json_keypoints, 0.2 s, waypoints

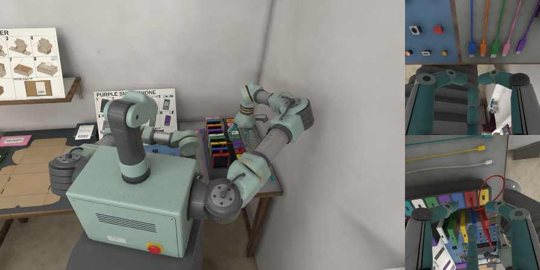R 552 -251 201, -9 2 -100, -94 33 9, 56, tips 0 -37 146, 30 17 146, -31 17 147. L 337 -58 65, -23 -7 -97, 72 -68 -12, 22, tips 0 20 133, 16 -10 132, -16 -9 133. Base. Camera -360 -235 1002, 74 13 -66, 19 -98 2
{"right": {"points": [562.5, -253.4, 320.1, 587.4, -263.6, 197.2, 516.5, -238.3, 204.0], "thumb": [0.0, -37.0, 146.5], "index": [30.4, 17.5, 146.4], "middle": [-30.6, 17.4, 146.6]}, "left": {"points": [364.6, -49.6, 181.3, 351.9, -72.7, 62.3, 321.7, -44.1, 67.4], "thumb": [0.0, 19.6, 132.6], "index": [16.3, -9.8, 132.4], "middle": [-15.9, -9.1, 132.6]}, "base": [0.0, 0.0, 0.000]}

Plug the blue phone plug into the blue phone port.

{"right": {"points": [561.9, -253.5, 364.7, 596.0, -267.0, 240.8, 506.5, -235.0, 249.5], "thumb": [0.0, -46.3, 146.3], "index": [39.7, 22.7, 146.2], "middle": [-39.7, 22.7, 146.4]}, "left": {"points": [364.6, -49.6, 173.0, 351.8, -72.6, 54.1, 321.7, -44.0, 59.2], "thumb": [0.0, 19.5, 132.6], "index": [16.8, -10.5, 132.5], "middle": [-15.9, -9.1, 132.4]}}
